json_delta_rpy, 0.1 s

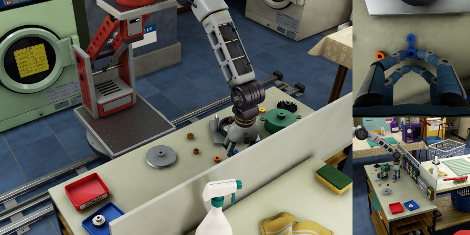R 902 -55 22, 0 0 -100, 51 86 0, 21, tips 18 -18 147, 18 19 147, -18 9 144, -18 -8 144. Base. Camera 1536 -772 911, -64 46 -61, 58 81 0

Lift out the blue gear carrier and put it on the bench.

{"arm": {"grip": 0.22, "thumb": {"thumb_x": 0.0, "thumb_y": -2.3, "thumb_z": 0.0}, "index": {"index_x": 0.0, "index_y": 2.3, "index_z": 0.0}, "middle": {"middle_x": 0.0, "middle_y": 4.3, "middle_z": 0.5}, "ring": {"ring_x": 0.0, "ring_y": -4.7, "ring_z": 0.5}}}
